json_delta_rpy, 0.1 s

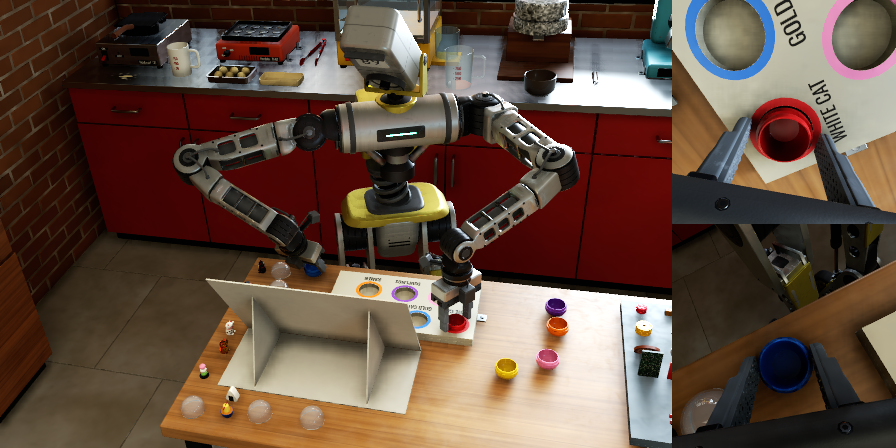R 161 -247 871, -43 31 -85, 57 82 0, 47. L 442 65 878, 0 0 -100, -50 87 0, 60. Base. Camera 1750 -257 2034, -83 4 -55, 9 99 -7

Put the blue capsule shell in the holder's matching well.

{"right": {"position": {"x": 0.4, "y": 0.2, "z": 4.9}, "rotation": {"roll": -0.2, "pitch": 0.0, "yaw": 0.0}, "grip": 0.38}, "left": {"position": {"x": 0.2, "y": 0.0, "z": 4.4}}}
